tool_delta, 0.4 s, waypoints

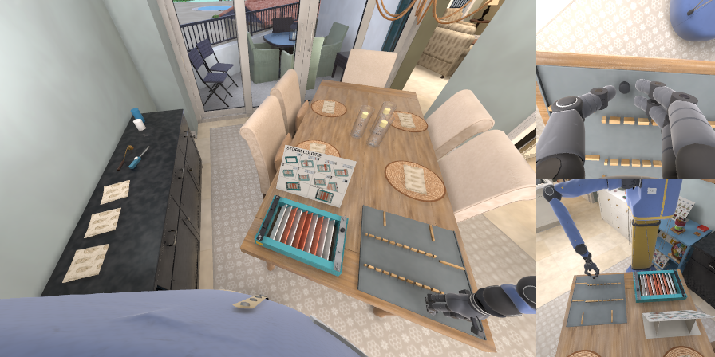R 698 918 79, 0 100 0, -93 0 37, 30, tips 0 -27 177, 15 25 178, -15 25 178. Base. Camera 975, -1 76 65, 100 1 0

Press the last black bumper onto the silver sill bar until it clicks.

R496496525500499499491t500505500i500496500m500495500 B500500500
